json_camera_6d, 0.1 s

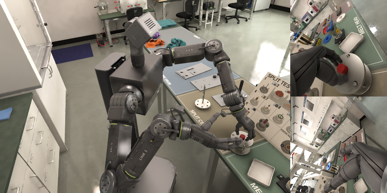R 252 95 578, 91 -34 25, 42 72 -56, 81, tips 13 -10 103, 18 89 104, 3 90 105, -11 90 102, -24 88 86. L 484 195 935, 9 80 60, -65 -41 64, 35, tips 13 -16 105, 20 -63 105, 5 -63 105, -8 -33 53, -18 -33 48. Base. Camera 852, -8 -79 -60
{"right": {"position": [0.252, 0.095, 0.578], "rotation": [-0.012, -0.609, -0.793, 0.419, 0.717, -0.557], "gripper": 0.081, "thumb": [0.013, -0.010, 0.103], "index": [0.018, 0.089, 0.104], "middle": [0.003, 0.090, 0.105], "ring": [-0.011, 0.090, 0.102], "little": [-0.024, 0.088, 0.086]}, "left": {"position": [0.484, 0.195, 0.935], "rotation": [-0.759, 0.441, -0.479, -0.645, -0.412, 0.643], "gripper": 0.035, "thumb": [0.013, -0.016, 0.105], "index": [0.020, -0.063, 0.105], "middle": [0.005, -0.063, 0.105], "ring": [-0.008, -0.033, 0.053], "little": [-0.018, -0.033, 0.048]}, "base": [0.000, 0.000, 0.000]}

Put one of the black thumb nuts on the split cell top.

{"right": {"position": [0.252, 0.095, 0.578], "rotation": [-0.012, -0.610, -0.792, 0.419, 0.716, -0.558], "gripper": 0.081, "thumb": [0.013, -0.010, 0.103], "index": [0.018, 0.089, 0.104], "middle": [0.003, 0.090, 0.105], "ring": [-0.011, 0.090, 0.102], "little": [-0.024, 0.088, 0.086]}, "left": {"position": [0.484, 0.195, 0.935], "rotation": [-0.759, 0.441, -0.479, -0.646, -0.412, 0.643], "gripper": 0.035, "thumb": [0.013, -0.016, 0.105], "index": [0.020, -0.063, 0.105], "middle": [0.005, -0.063, 0.105], "ring": [-0.008, -0.034, 0.055], "little": [-0.018, -0.033, 0.050]}, "base": [0.000, 0.000, 0.000]}
